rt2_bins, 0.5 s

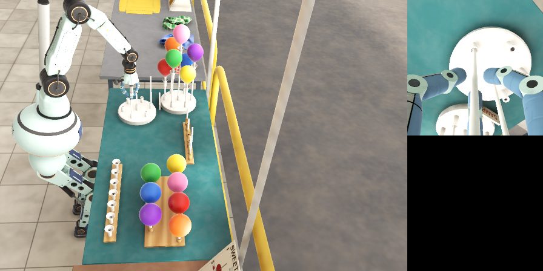R 335 72 190, -1 0 -100, 1 100 0, 24, tips 0 -20 146, 17 10 146, -17 10 147. Base. Camera 143 -1703 1435, 26 72 -65, 96 -27 8

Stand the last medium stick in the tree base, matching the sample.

0 128 128 173 128 128 128 212 128 128 128 128 128 128 128 128 128 128 128 128
